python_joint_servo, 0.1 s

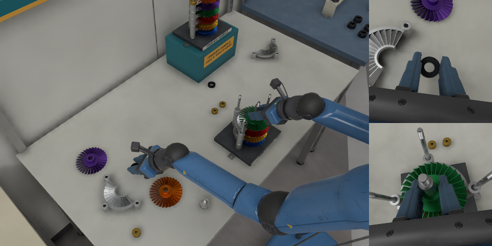R joints -24 -12 115 -19 -61 -153, 492 -106 151, 71 -1 -71, 0 -100 0, 29. L joints 3 17 66 -17 -41 -155, 682 293 73, 66 23 -71, 34 -94 1, 30. Torso joints 775. Base. Camera 177 583 1004, 43 -45 -78, -73 -68 -1
right.servo_j([-0.410, -0.213, 2.000, -0.332, -1.072, -2.678])
right.gripper.move(0.029)
left.servo_j([0.056, 0.302, 1.157, -0.301, -0.720, -2.701])
left.gripper.move(0.030)
torso.move(0.775)
base.move(0.000, 0.000, 0.000)

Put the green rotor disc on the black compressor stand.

right.servo_j([-0.414, -0.216, 1.978, -0.340, -1.047, -2.664])
right.gripper.move(0.043)
left.servo_j([0.057, 0.303, 1.158, -0.301, -0.722, -2.702])
left.gripper.move(0.000)
